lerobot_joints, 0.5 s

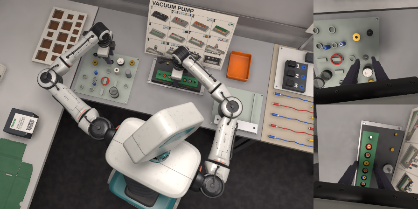R joints 95 -6 -88 64 94 -94 148, 471 88 908, 0 0 -100, 98 22 0, 55. L joints 95 77 -87 99 92 -97 -50, 421 450 905, 0 0 -100, 95 31 0, 40. Torso joints 294. Base. Camera -69 -76 2267, 26 14 -96, 45 -89 -1
{"right_j1.pos": 95.0, "right_j2.pos": -6.3, "right_j3.pos": -87.6, "right_j4.pos": 64.2, "right_j5.pos": 93.9, "right_j6.pos": -93.9, "right_j7.pos": 148.1, "right_grip.pos": 43, "left_j1.pos": 94.8, "left_j2.pos": 77.4, "left_j3.pos": -87.5, "left_j4.pos": 98.7, "left_j5.pos": 92.1, "left_j6.pos": -97.0, "left_j7.pos": -50.3, "left_grip.pos": 32, "t1.pos": 293.8, "forward.pos": 0.0, "left.pos": 0.0, "turn_left.pos": 0.0}

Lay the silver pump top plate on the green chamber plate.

{"right_j1.pos": 97.7, "right_j2.pos": -5.4, "right_j3.pos": -85.1, "right_j4.pos": 64.6, "right_j5.pos": 95.5, "right_j6.pos": -97.1, "right_j7.pos": 148.0, "right_grip.pos": 48, "left_j1.pos": 94.8, "left_j2.pos": 77.4, "left_j3.pos": -87.5, "left_j4.pos": 98.7, "left_j5.pos": 92.1, "left_j6.pos": -97.0, "left_j7.pos": -50.2, "left_grip.pos": 32, "t1.pos": 293.8, "forward.pos": 0.0, "left.pos": 0.0, "turn_left.pos": 0.0}
